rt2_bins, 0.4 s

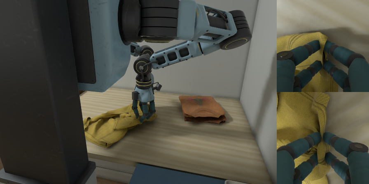R 288 -140 58, 1 2 -100, -57 -82 -3, 0, tips 19 -9 131, 19 6 132, -19 9 132, -19 -8 132. L 457 -97 64, -2 5 -100, 40 -92 -5, 0, tips 18 5 132, 19 -10 132, -19 -8 132, -19 7 132. Base. Camera -413 -333 465, 89 27 -38, 28 -96 -2

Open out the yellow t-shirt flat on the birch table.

0 128 128 130 128 128 128 255 128 128 128 128 128 128 128 128 128 128 128 128 128 128 128 128 128 128 255 128 128 128 128 128 128 128 128 128 128 128 128 128 128 128
